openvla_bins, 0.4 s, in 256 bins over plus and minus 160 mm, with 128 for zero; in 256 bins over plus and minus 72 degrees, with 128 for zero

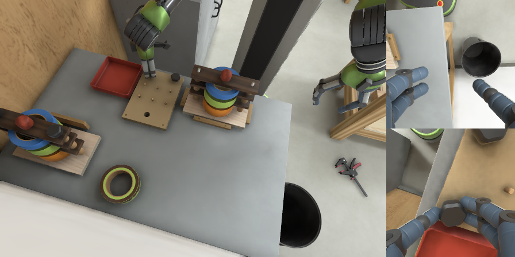R -166 -225 824, -5 45 89, 21 88 -43, 25, tips 0 -20 145, 12 21 146, -12 23 146. L 396 -72 625, -15 48 87, 90 42 -8, 57, tips 0 38 146, 12 -37 146, -12 -36 146. Base. Camera 1521, 6 -42 -91

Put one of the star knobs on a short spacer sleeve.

130 117 105 127 127 128 17 128 132 126 128 124 127 128 124 126 128 128 128 128 128 128 115 128 128 128 128 128 128 128 128 128 128 128 128
